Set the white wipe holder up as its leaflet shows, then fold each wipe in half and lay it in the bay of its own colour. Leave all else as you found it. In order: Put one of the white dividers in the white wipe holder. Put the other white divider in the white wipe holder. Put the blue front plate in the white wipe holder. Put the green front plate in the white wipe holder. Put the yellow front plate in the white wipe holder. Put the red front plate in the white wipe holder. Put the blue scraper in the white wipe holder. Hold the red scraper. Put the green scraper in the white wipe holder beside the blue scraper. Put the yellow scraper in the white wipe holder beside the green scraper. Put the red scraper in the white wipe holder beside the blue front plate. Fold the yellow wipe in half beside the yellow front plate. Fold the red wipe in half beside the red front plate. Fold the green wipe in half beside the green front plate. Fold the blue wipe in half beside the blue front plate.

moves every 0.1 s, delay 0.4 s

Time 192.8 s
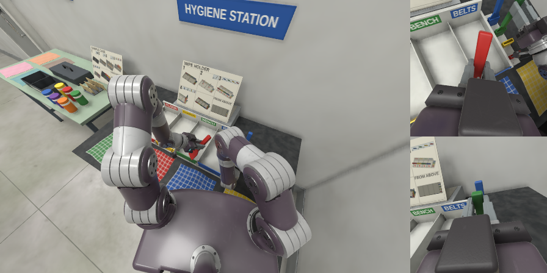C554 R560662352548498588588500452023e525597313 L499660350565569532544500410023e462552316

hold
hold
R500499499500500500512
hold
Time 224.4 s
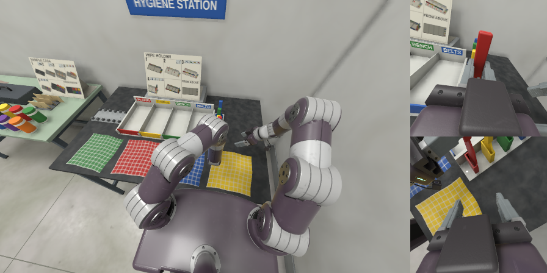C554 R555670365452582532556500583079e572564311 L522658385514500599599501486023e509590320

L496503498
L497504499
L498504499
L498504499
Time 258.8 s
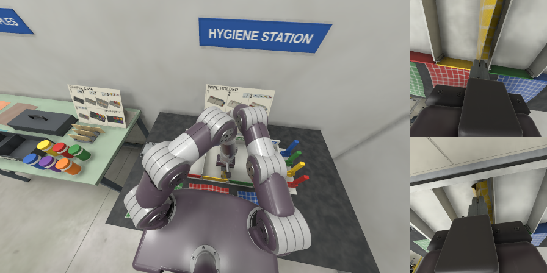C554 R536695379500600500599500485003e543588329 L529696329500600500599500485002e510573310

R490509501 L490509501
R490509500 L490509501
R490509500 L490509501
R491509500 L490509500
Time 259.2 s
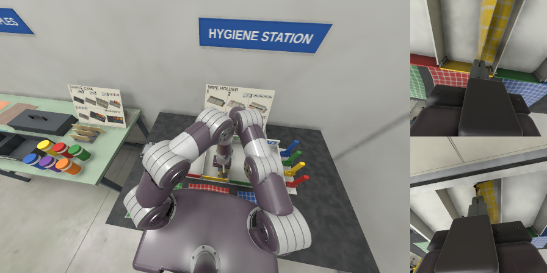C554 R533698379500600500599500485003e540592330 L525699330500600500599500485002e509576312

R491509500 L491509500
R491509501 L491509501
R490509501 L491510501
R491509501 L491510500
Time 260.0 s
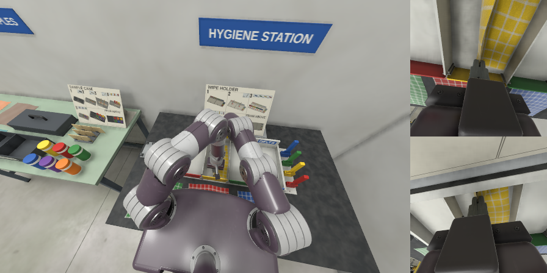C554 R524707380500600500599500485003e536602330 L517708331500600500599500485002e507582317

R493507500 L493507501e495508503
R494506500 L494505500e496506504
R496504500 L496504499
hold
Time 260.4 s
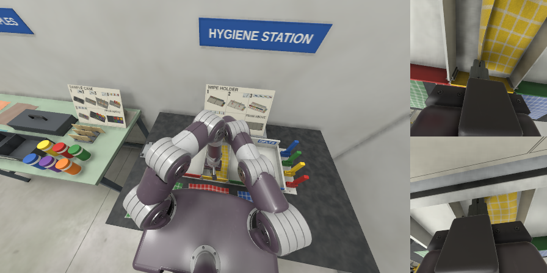C555 R521711381500600500599500485003e534607330 L514712331500600500599500485002e506586320

hold
R500499499
hold
hold
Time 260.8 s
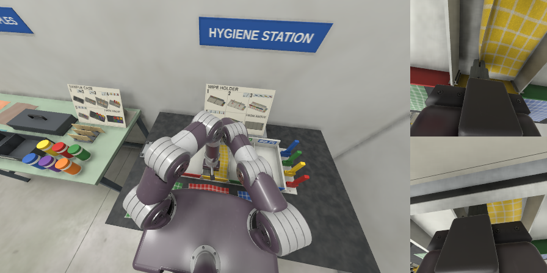C555 R519713381500600500599500485003e533611330 L511714332500600500599500485002e504587320

hold
R501499499
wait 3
R500499499500500500511 L499500499500500500512
hold
hold
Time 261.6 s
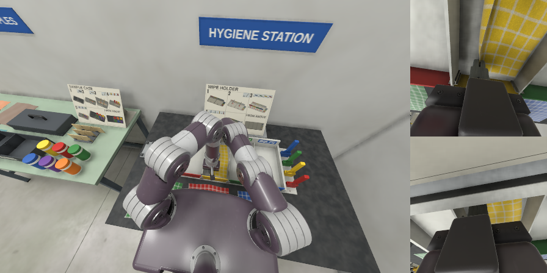C554 R519713381500600500599500485003e532611330 L511714332500600500599500485002e504588321

L500499500
hold
hold
hold
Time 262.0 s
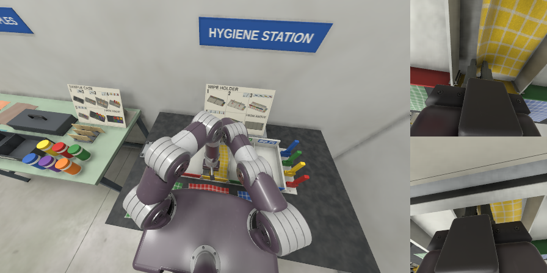C555 R519713381500600500599500485014e532611330 L511714332500600500599500485014e504588321

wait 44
R499499499
L499499499
R498498499 L498499499
R498498500 L498498499
R497498500 L497498500
R497499499 L497499500
R497498499 L496499499
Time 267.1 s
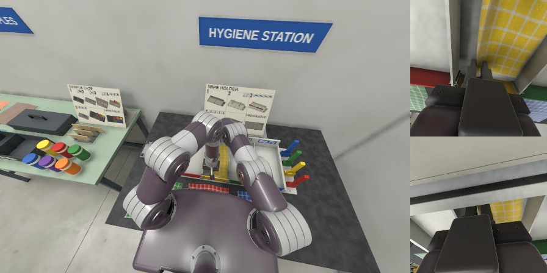C555 R519713381500600500599500485014e532611330 L511714332500600500599500485014e504588321

R497498500 L496498499
R496497500 L496497500
R496497499 L496497500
R497495499 L497496500
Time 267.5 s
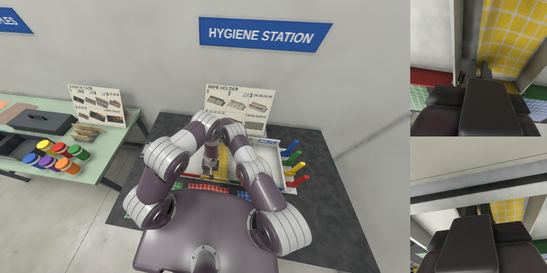C555 R517713381500600500599500485014e532611330 L510714332500600500599500485014e503587321

R498493499 L498493499
R499491499 L499491499
R500490499 L499490499
R500489499 L499489499
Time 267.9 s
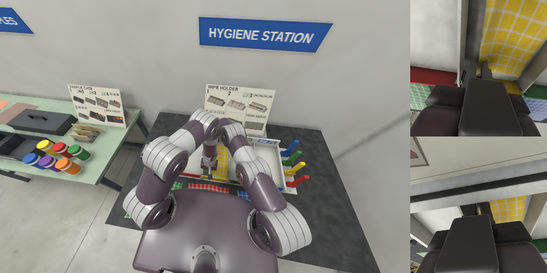C555 R516712382500600500599500485014e531611329 L508713332500600500599500485014e502586322

R500486499500500500503 L500486499500500500503
R500482499 L500482499
R500478499500500500508 L500477500500500500511
R500473499 L499473499
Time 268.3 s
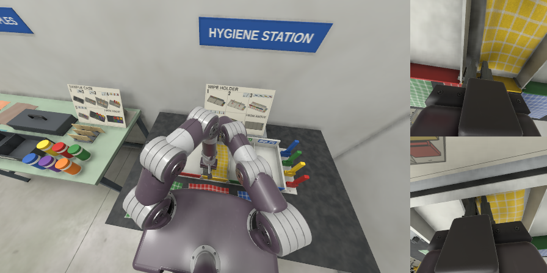C554 R515709382500600500599500485014e531608329 L508709333500600500599500485014e501583321

R500467499500500500517 L499468498500500500516
R500463499 L500463499
R500465499500500500508 L500465499499500500509
R500472498 L500473499
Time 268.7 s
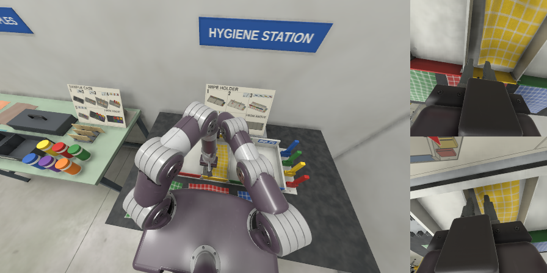C555 R515701382500600500599500485025e531602329 L507701333500600500599500485025e499577319

R501482499 L501483500
R501492499 L500492499500500501500
hold
R500499499
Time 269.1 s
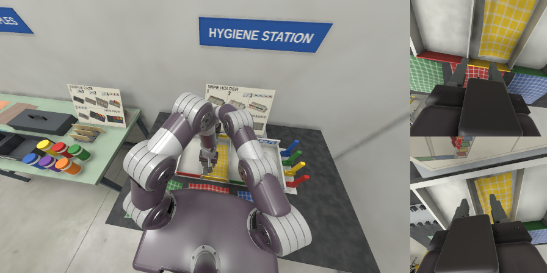C554 R515687382500600501599500485050e531591327 L507687333501600500599499485050e495564314

hold
B498501500
B490503500
L500499499 B479507500
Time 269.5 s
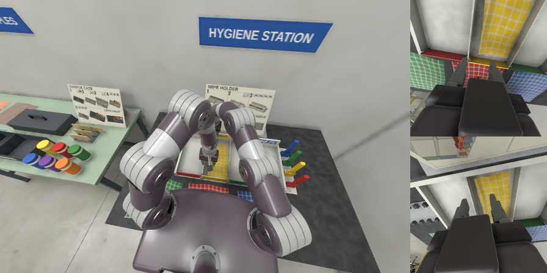C555 R515684382500600500599500485050e532587326 L507684333500600500599500485050e494561311

B468511500
B458515500
B449518500
B443520500
B439521500
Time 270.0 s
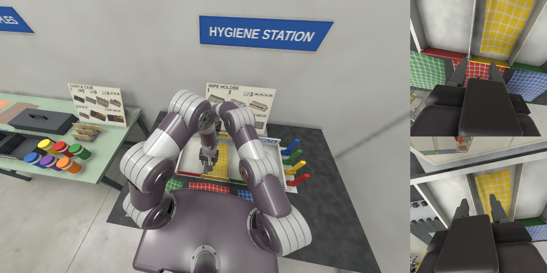C555 R515684381500600500599500485050e531587324 L507684331500600499599500485050e493561309

B436522500
B436522500
B438521500
B442520500
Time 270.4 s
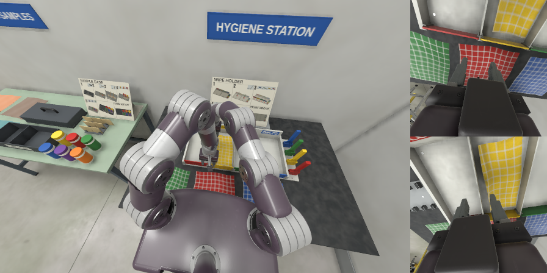C555 R515684381500600500599500485050e530587323 L507684332500600500599500485050e492561308

B448518500
B456515500
B466512500
B476509500
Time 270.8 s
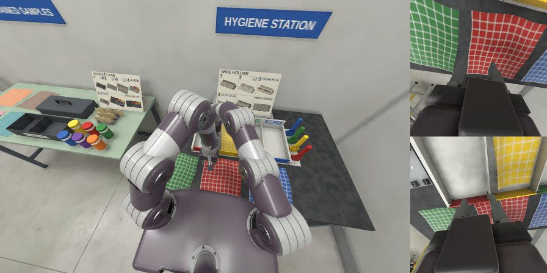C554 R516684382500600500599500485050e532587327 L508684333500600500599500485050e494561312

B488504500
hold
hold
hold
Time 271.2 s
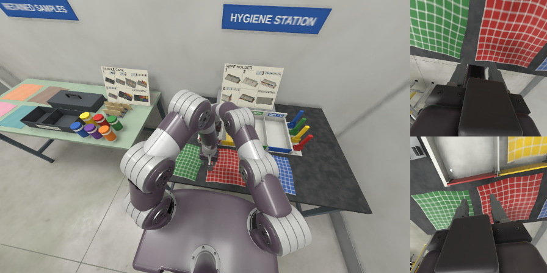C554 R516684383500600501599500485050e533588328 L508684334500600500599500485050e495561313

hold
hold
R504500496 L504501496
R511504496 L511504496
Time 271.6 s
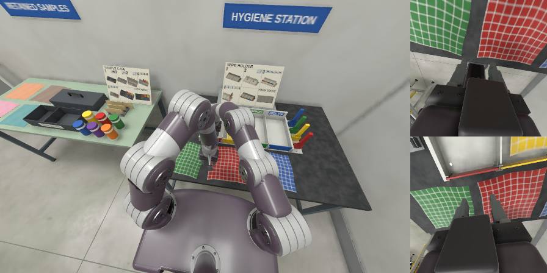C554 R515684382500600500599500485050e532588327 L508684333500600500599500485050e494561312

R521508494 L521508495
R528511492500499500500 L529510493500499500500
R533512489 L534512490
R536513488 L537513489
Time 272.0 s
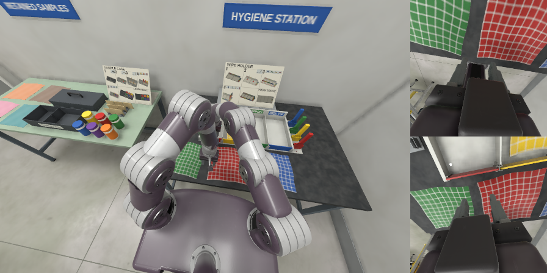C554 R516684382500600501599500485050e532587326 L508684333500600500599500485050e495561312

R535514489 L537514489501499499500
R532515490500499500500 L534516490
R526518492 L527518491
R520520494 L521519494
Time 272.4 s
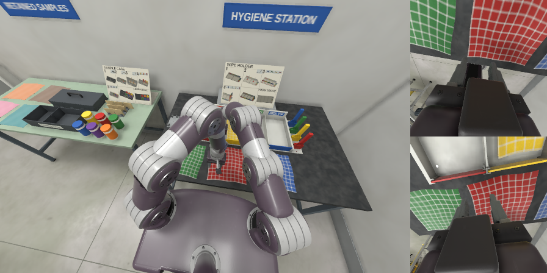C555 R525688379500600501599500486050e538585327 L517688330499600500599501486050e502566310

R513520496 L514520496
R508518498 L508519498
R504514498 L504514498
R501508498 L502509498
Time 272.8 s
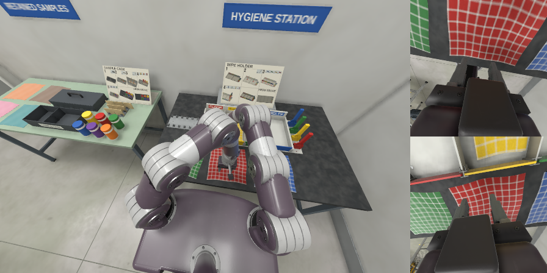C554 R539694376499600501599501487050e545586329 L531695327499600500599501487050e512574308

R500503499 L501504498
L500501499
hold
R499499499
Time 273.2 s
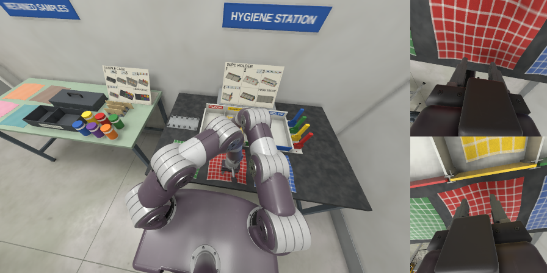C555 R544704374500600500599500487050e547592330 L537704326499600500599501487050e516581308

hold
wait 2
R499499499
hold
hold
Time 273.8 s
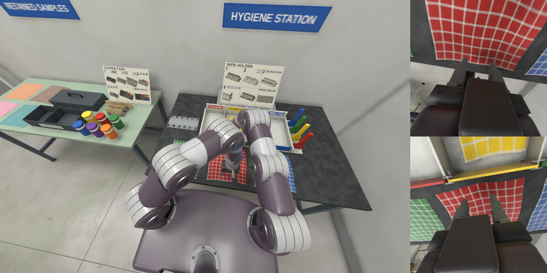C554 R544705374500600500599500487050e547593331 L537705325500600500599500487050e517583308

R499505499 L500505499
R499512499 L500512499
R500518499 L500518498
R500520500 L500519499
R499517500500500500500 L499517498
R498512499e499511501 L500512499500500499500e494516496
R497507499 L501507498
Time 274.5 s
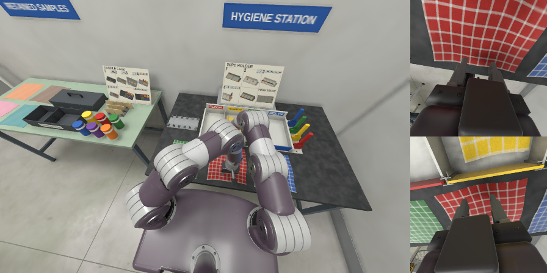C554 R544708374500600500599500487050e547595331 L538708326500600500599500487050e517585309

R499504498 L499504499
hold
hold
hold
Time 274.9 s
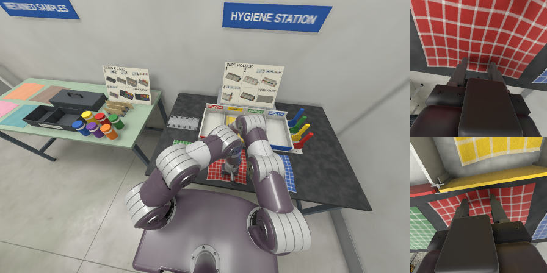C555 R544715374500600500599500487050e547601332 L537715325500600500599500487050e518592309

hold
hold
R499501499 L499500499
L499501499
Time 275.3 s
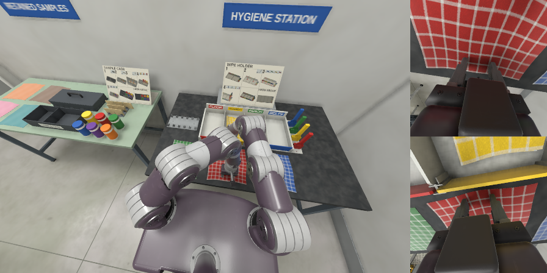C555 R544716374500600500599500487050e547603332 L538716325500600500599500487050e517593308

R500502499 L499502499
R500502500 L500502499
R500502499 L500502499
R500503499 L499502499
L499502500
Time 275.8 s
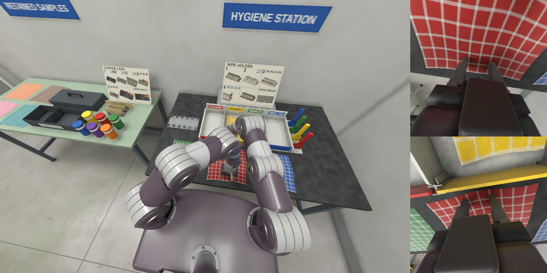C554 R544716374500600500599500487050e547603332 L537716325500600500599500487050e517594308

R500502499 L500502500
L499503500
R500502499499500499496 L499502500500500500495
hold
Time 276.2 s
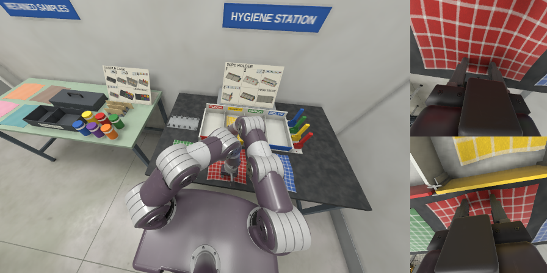C554 R544717375500600500599500487050e547604333 L538717325500600500599500487050e517595309

hold
R500502499500500500500
R500502499500500500495 L500501500500500500495
hold
